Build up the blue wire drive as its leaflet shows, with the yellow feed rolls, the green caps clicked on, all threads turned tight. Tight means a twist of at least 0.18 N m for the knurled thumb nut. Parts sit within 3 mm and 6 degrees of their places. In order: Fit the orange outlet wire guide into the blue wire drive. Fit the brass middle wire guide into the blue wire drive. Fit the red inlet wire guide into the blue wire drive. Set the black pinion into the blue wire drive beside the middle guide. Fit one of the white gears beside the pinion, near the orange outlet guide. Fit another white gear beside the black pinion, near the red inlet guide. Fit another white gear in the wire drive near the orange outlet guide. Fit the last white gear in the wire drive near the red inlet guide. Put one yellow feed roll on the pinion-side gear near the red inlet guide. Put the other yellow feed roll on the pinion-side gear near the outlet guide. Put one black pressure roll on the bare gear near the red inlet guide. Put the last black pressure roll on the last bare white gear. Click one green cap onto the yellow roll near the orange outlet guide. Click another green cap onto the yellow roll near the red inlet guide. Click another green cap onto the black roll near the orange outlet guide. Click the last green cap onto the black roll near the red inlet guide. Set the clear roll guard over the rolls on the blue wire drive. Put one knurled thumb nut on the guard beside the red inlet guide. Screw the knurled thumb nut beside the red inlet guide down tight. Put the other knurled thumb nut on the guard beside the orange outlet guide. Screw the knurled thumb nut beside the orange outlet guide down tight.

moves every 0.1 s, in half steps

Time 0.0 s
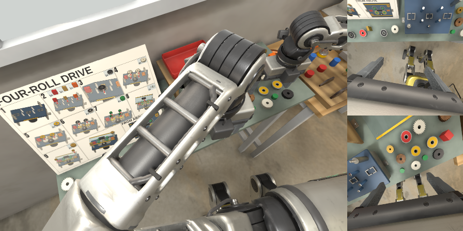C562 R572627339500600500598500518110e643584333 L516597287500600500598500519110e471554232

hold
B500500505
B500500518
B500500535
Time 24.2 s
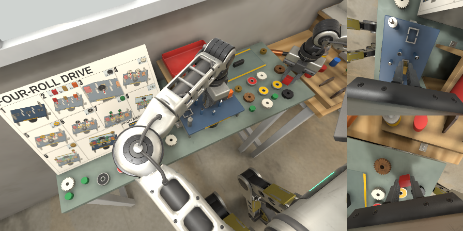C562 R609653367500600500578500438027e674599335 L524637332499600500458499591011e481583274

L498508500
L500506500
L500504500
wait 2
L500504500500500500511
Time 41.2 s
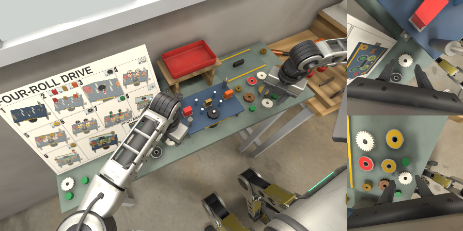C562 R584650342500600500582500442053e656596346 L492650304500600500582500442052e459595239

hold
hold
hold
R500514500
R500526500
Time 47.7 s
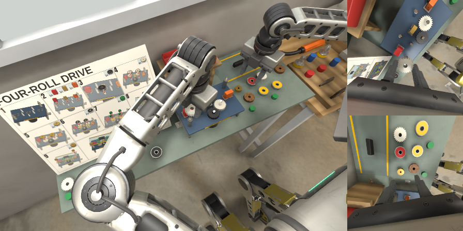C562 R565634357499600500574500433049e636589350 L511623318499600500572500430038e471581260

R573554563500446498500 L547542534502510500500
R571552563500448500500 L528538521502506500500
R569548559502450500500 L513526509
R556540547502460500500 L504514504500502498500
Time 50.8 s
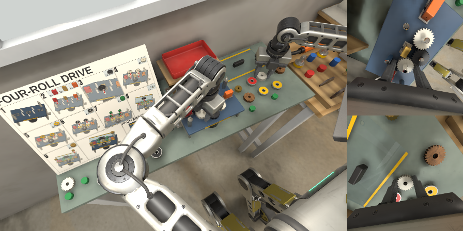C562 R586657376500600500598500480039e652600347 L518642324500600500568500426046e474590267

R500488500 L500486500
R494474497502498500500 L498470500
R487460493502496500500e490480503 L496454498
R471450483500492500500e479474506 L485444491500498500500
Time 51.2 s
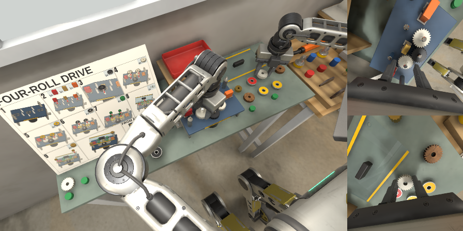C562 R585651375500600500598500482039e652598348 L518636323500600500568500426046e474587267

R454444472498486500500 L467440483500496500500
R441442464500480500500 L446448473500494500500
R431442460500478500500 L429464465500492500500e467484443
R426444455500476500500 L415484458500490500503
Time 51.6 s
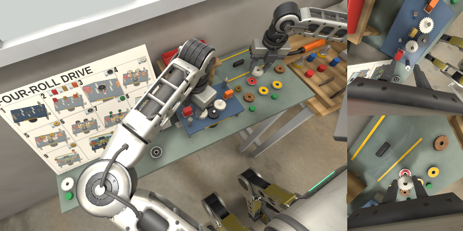C562 R573639368500600500600500495039e642592350 L507625318500600501571501429046e469582258

R426446455500476500500 L406502453500490500500
R426448455500476500500 L404514451500490500500
R424450455500476500500 L404522453498490502500
R422458455500474500500 L406526453498490502500
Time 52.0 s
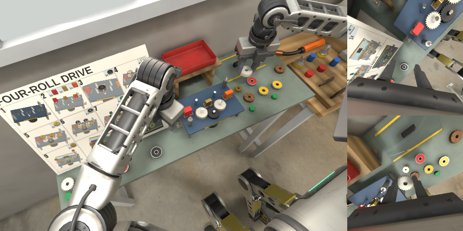C562 R556627358500600500599500514039e627586351 L486627308500600500576500435049e461587242

R420470452500474500500 L406528453500490500500e481518428
R418488450500474500500e421482487 L404526453500490500500e486516430
R420508452500474500500 L404526453500488500500e490518437
R431524462500478502500 L406528453500488500503e493518443
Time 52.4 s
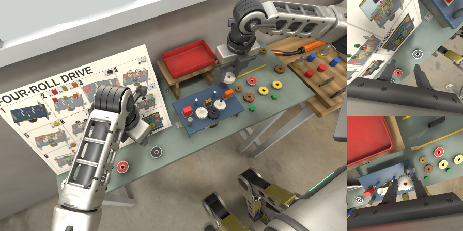C562 R538624347501600500594499533039e609583348 L465633297500600501581500441049e457591226

R449534469500484502500 L404528453500490502500e496514451
R468532481500490500500 L406526453500490502500
R485524491500494500500 L406526453500490500500
R494514497 L406526453500490500500
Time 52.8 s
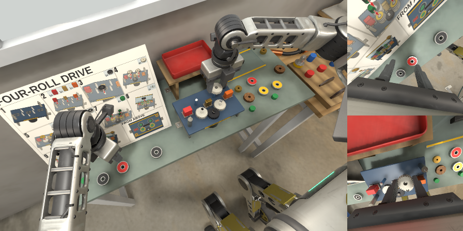C562 R531630342500600500591500541039e602586346 L445639287500600501585500448052e457594216

L406526453500490502500
R500502500 L406526453500490502500
L404528453500488500500
L410526456500490500500
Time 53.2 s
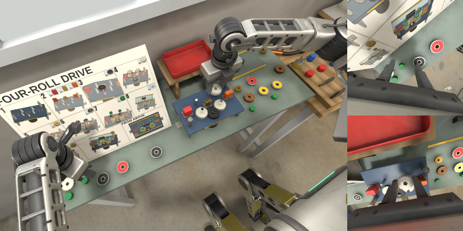C562 R530631342500600500591500542039e602586346 L426644278500600500589500454052e457597213

L419524460500492502500
L438518470500492502500
L461512482e499498510
R500500500 L479506492e499492508
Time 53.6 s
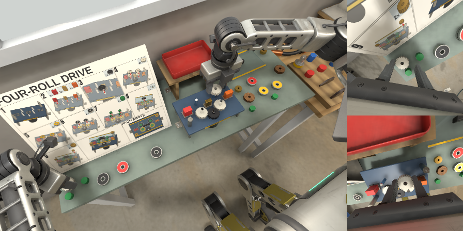C562 R530631342500600500591500542039e602586346 L410649269500600500592500460052e457598214

L490502497e500494504
hold
L500500500
hold
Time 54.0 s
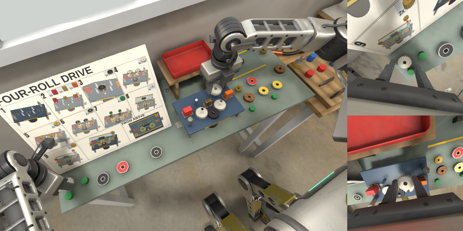C562 R530631342500600500591500542039e602586346 L409650269500600500591500460052e457597215

L498500500500498500500
hold
hold
L502500500
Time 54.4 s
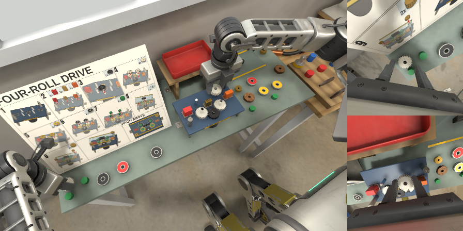C562 R530631342500600500591500542039e602586346 L408650269500600500592500460052e457597215

hold
hold
R500504500 L500514502
R500508500 L502528504
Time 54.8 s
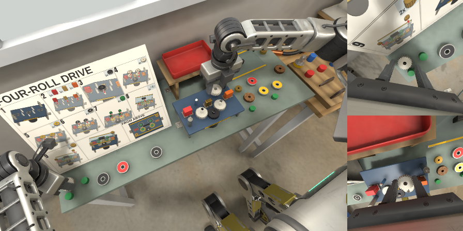C562 R530631342500600500591500542039e602587346 L409651269500600501592501460052e457598215

R500514500 L502530504
R500516498 L502526502
R500522500 L500516500
R500528500 L500510500500500500460
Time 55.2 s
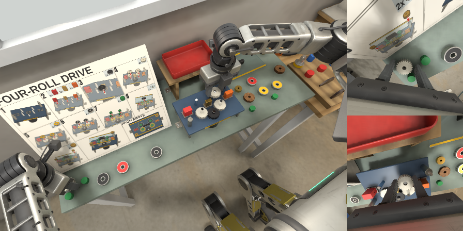C562 R530636342500600500591500542039e602588347 L409657270500600500592500460052e457599215

R500532500 L500504500500500500460
R500530500 L500500500500500500460
R500520500 L500500500500500500490
R500512500 L500500500500500500490
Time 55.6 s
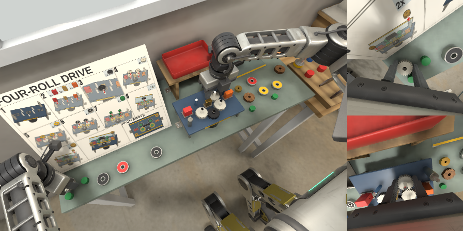C562 R530641342500600500591500542039e602591347 L409657270500600500592500460038e457599215

L500500500500500500490
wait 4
R500504500500500500510
R500504500500500500508
hold
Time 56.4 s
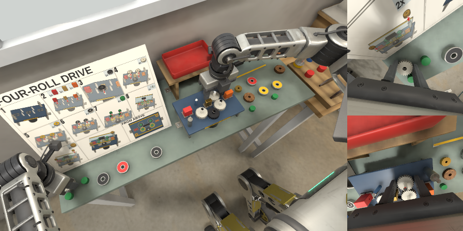C562 R530642342500600500591500542047e602592347 L409657270500600500592500460038e457599215

hold
R500494500 L500494500
R500486500 L500484500
R502472500 L511472507500498500500
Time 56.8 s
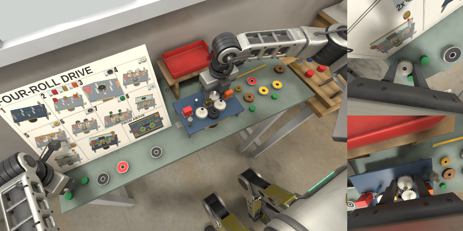C562 R530641342500600500591500542047e602591347 L409655270500600500592500460038e457599215

R502454500 L529462517500494500500
R512444503 L550458529500490500500
R528442507500502500500 L568462542500484500500
R549456513500504500503 L584470552500480500500
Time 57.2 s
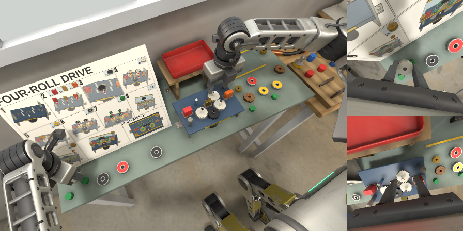C562 R533630343500600500591500541047e605586347 L419647276499600500595501468038e457597214

R569480518 L591472557500480500500
R582506522500504500500 L593474557500480498500e500488518
R588526522498506500500 L591476557500478498500e499486530
R590538522498506498500 L591476557500478498500e501484534
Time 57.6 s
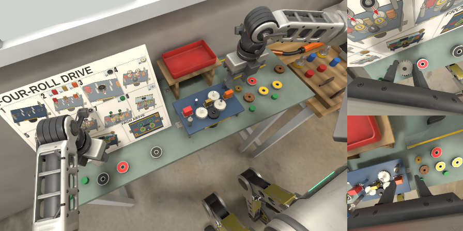C562 R550629347499600500593501538050e622587351 L439641288499600500599501483038e457595218

R590546522500504498500 L593478555500480498500
R588550522500504500503 L593480557500480500500
R586552522500504500500e587524490 L593480557500478500500
R580552521500504498500e580518485 L593482557500478498500
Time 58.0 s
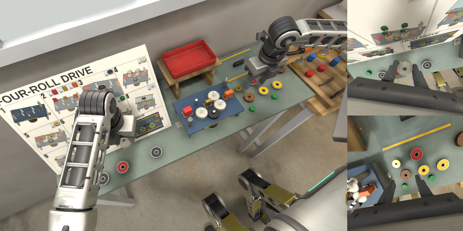C562 R570640352500600500594500535053e642593350 L459637301499600500600501499038e457592229

R573548517500504498500 L593484557500478498500
R557538513500504500500 L593484557502478500500
R537524509 L593484557502478500500
R520512506 L591486557500478498500e529480573
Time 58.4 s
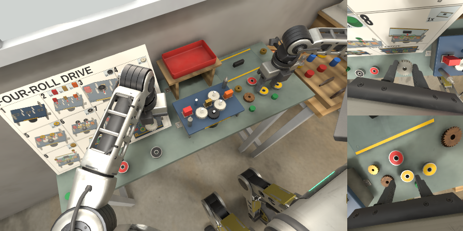C562 R582648355500600500595500533053e654597347 L480633313499600500599501516038e461589244

L591488559500480498500e535478574
R502502500 L593488559502480500500e540482572
L595490557502478500500e547486577
L590494552500480500500e550486569
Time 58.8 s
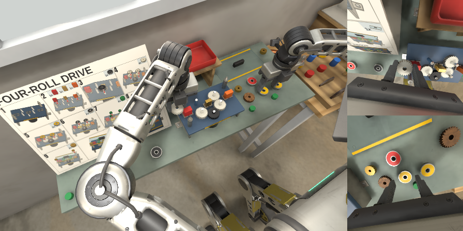C562 R583649356500600500595500533053e655597346 L498631324499600500596501529038e470585261

L578500547500482500500
L559506538502486500500
L534508521502492498500
L515506509
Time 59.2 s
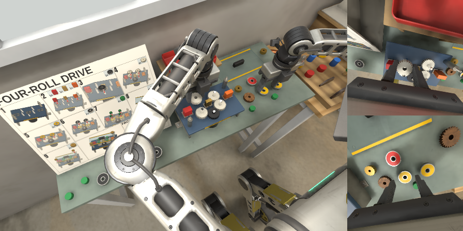C562 R583649356500600500595500533053e655597346 L514631334499600500591501541038e479584271

R500500500
L502502502500500500500
hold
hold
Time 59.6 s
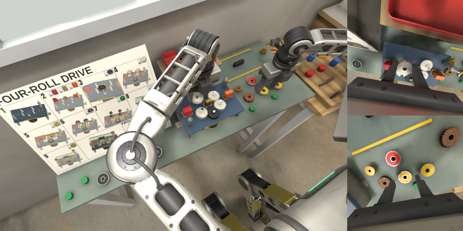C562 R583649356500600500595500533053e655597346 L514632334500600500591500541038e479584272

hold
R500512502 L498502502
R500526502
R500532502 L500504502
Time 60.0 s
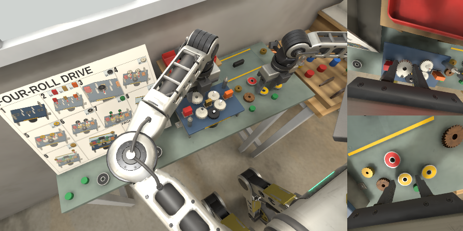C562 R583653356500600500595500532053e655598346 L514632335500600500591500541038e479584272

R500530500 L502504500
R500520500 L500510500
R500510500500502500460 L500516500
R500502500500502500460 L500522500
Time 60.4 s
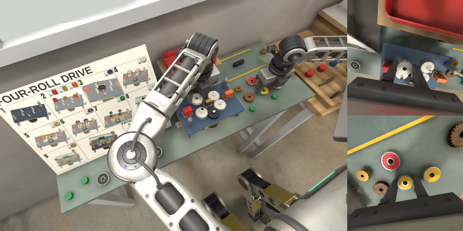C562 R583657356500600500595500532039e655600346 L514634335500600500591500541038e479585272

R500500500500500500461 L500528500
L498530500
L498530500
L500522500
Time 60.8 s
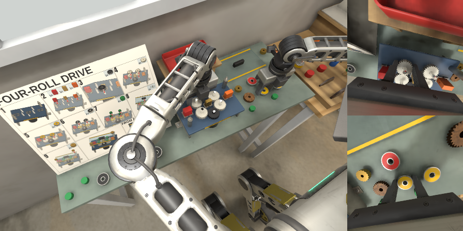C562 R583657356500600500595500532039e655600346 L514641335500600500591500541038e478589272

L500512500
L500504500
hold
hold
L500502500500500500510
L500502500500500500509
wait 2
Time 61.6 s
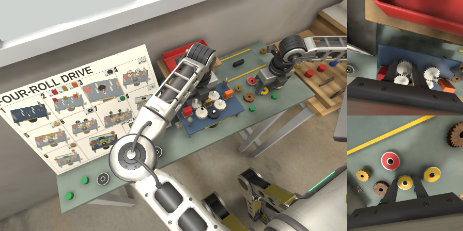C562 R583657356500600500595500532039e655600346 L514642335500600500591500541038e478589272

hold
L500502500
R498494500 L500496500
R496484498500502500500 L500486500
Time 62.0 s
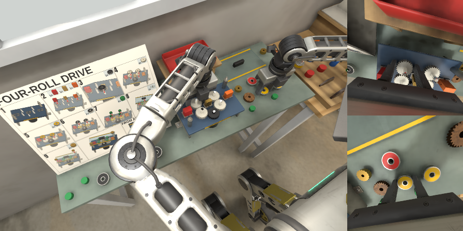C562 R583656356500600500595500532039e655600346 L514642335500600500591500541047e478589272

R483468492500508500500 L498472498
R463450483500514500500 L496458496
R444438473500522500500 L485452489
R431434466500530500500 L468456475e482476474
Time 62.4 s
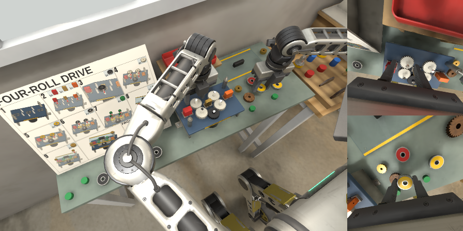C562 R574645351500600500598500519039e648596349 L512633333500600500591500541047e477586271

R421434463500534500500 L450470459e466482455
R417436460500534500500 L433486446e454494437
R415444460500534500500 L421500437500500500503
R413454458500536500500e410462496 L418508434
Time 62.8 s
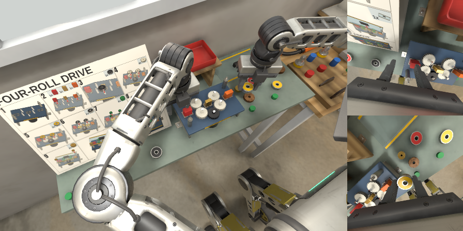C562 R556632343500600500600500492039e629589351 L497630320500600501591500541050e468584257

R410468456500538502500e407468489 L418514434
R404484455500540502500e403476483 L418520434
R402496453500540500500 L418522434
R400498453500542500500 L418524434
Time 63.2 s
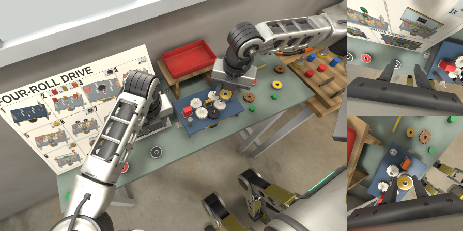C562 R537628334501600500594499467039e607583347 L481634308500600501591500541050e460589239

R408502455500540502500 L418524434
R421508463500534502500 L420524434
R444512473502524502500 L419524436498500500503e493514423
R469512487502512502500 L419526436e498510432
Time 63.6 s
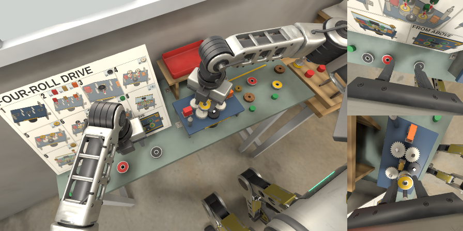C562 R519630325500600500582500443039e590582340 L461640292500600500591500541053e457593222

R488510497500504500500 L419528436
L419530436
R498500498500500500500 L423530439
L431528443
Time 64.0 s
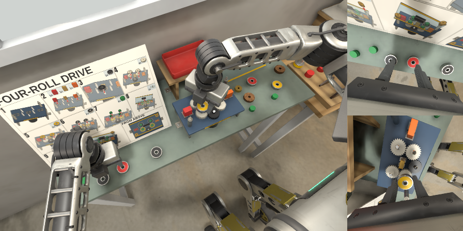C562 R518631325500600500582500442039e589583339 L444647278500600500591500541053e458597209

R500500500 L448522457
L466514473
L481506486
L492502495
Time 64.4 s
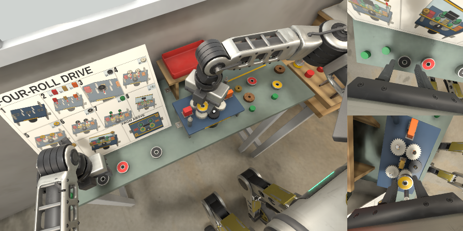C562 R519631325500600500582500442039e589583339 L437649273500600500591500541053e458598204

L498502498
hold
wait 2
R502502500
R502506500
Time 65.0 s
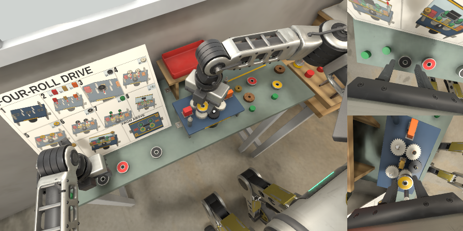C562 R519632325500600500582500442039e589583339 L437650272500600500591500541053e458598204

R500512500
R500514498 L498500500
R500516498
R500516500
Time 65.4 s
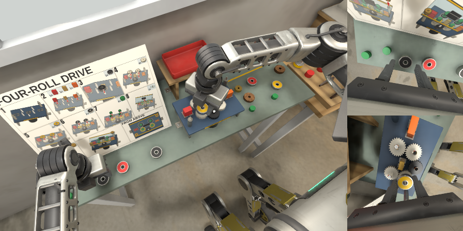C562 R519635325500600500582500442039e589585340 L436649272500600500591500541053e458598204

R500518500
R500516500
R500512500
R500510500
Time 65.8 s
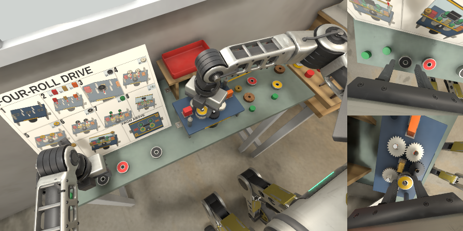C562 R519638325500600500582500442039e589586340 L436649272500600500591500541053e458598204

hold
hold
R500502500500500500510
R500502500500500500507
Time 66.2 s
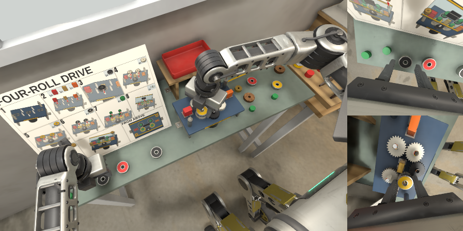C562 R519639325500600500582500442049e589587340 L437650272500600500591500541053e458598204

hold
hold
R500498500
R500490500
